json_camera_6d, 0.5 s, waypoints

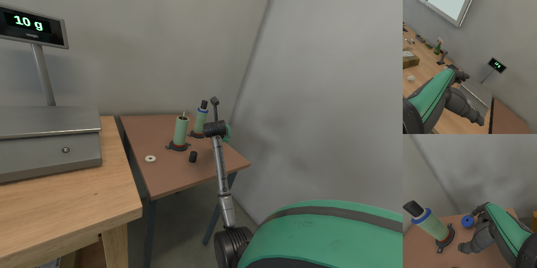R 57 -12 702, -42 10 90, 91 0 42, 50, tips 15 2 125, 15 91 125, 6 44 74, -10 40 66, -22 39 60. L -325 -76 58, 6 -9 99, 96 29 -3, 96, tips 15 12 123, 21 -106 124, 4 -106 125, -13 -107 122, -28 -104 102. Head -48 17. Camera 400, 20 -87 -45
{"right": {"position": [0.057, -0.012, 0.702], "rotation": [-0.042, -0.995, 0.089, 0.908, -0.001, 0.419], "gripper": 0.050, "thumb": [0.015, 0.002, 0.125], "index": [0.015, 0.091, 0.125], "middle": [0.006, 0.044, 0.074], "ring": [-0.010, 0.040, 0.066], "little": [-0.022, 0.039, 0.060]}, "left": {"position": [-0.325, -0.076, 0.058], "rotation": [0.289, -0.952, -0.102, 0.955, 0.294, -0.034], "gripper": 0.096, "thumb": [0.015, 0.012, 0.123], "index": [0.021, -0.106, 0.124], "middle": [0.004, -0.106, 0.125], "ring": [-0.013, -0.107, 0.122], "little": [-0.028, -0.104, 0.102]}, "head": [-0.842, 0.291]}

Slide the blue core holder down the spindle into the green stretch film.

{"right": {"position": [0.104, 0.019, 0.757], "rotation": [0.015, -0.994, 0.105, 0.945, 0.049, 0.324], "gripper": 0.050, "thumb": [0.015, 0.002, 0.125], "index": [0.015, 0.091, 0.125], "middle": [0.006, 0.044, 0.073], "ring": [-0.010, 0.040, 0.066], "little": [-0.022, 0.039, 0.060]}, "left": {"position": [-0.326, -0.076, 0.058], "rotation": [0.289, -0.952, -0.102, 0.955, 0.293, -0.033], "gripper": 0.096, "thumb": [0.015, 0.012, 0.123], "index": [0.021, -0.106, 0.124], "middle": [0.004, -0.106, 0.125], "ring": [-0.013, -0.107, 0.122], "little": [-0.028, -0.104, 0.102]}, "head": [-0.842, 0.291]}
